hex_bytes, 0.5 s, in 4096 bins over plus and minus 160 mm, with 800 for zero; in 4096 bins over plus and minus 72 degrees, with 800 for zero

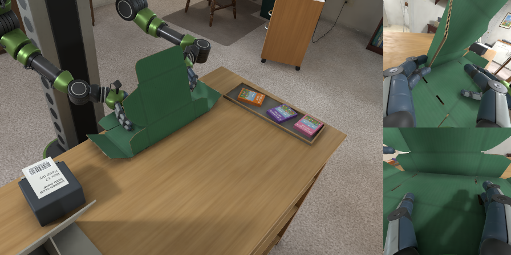R -112 730 825, 85 15 -51, -51 -7 -86, 126, tips 0 -75 146, 12 74 147, -12 75 146. L 10 644 900, -6 14 -99, -98 -18 3, 67, tips 0 42 146, 12 -44 147, -12 -40 147. Base. Camera 746, 6 68 73, 100 -9 0

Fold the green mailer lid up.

80080080080080080000080080080080080080080080080067E8A177E7FF9389789758008008008008228018007E47FE800800800
